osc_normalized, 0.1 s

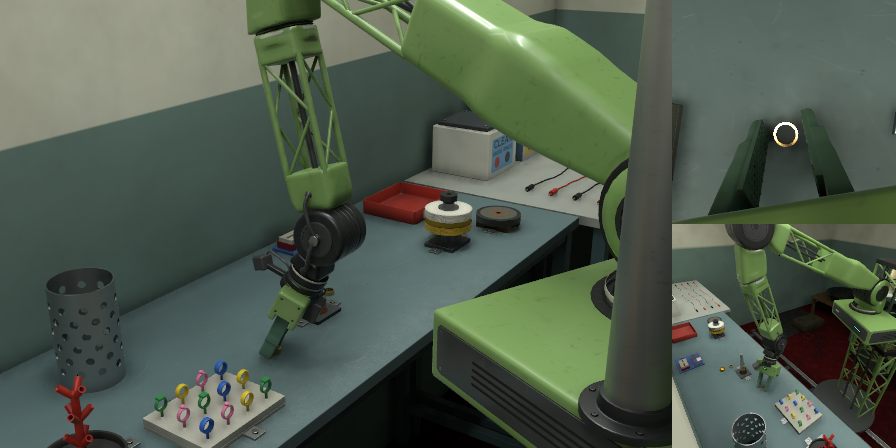R 665 203 805, 32 33 -89, 72 -70 0, 33. Camera -451 685 1483, 82 -45 -35, -49 -87 -2

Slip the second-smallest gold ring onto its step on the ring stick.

[-0.001, 0.000, -0.002, 0.000, 0.000, 0.000, 0.76]
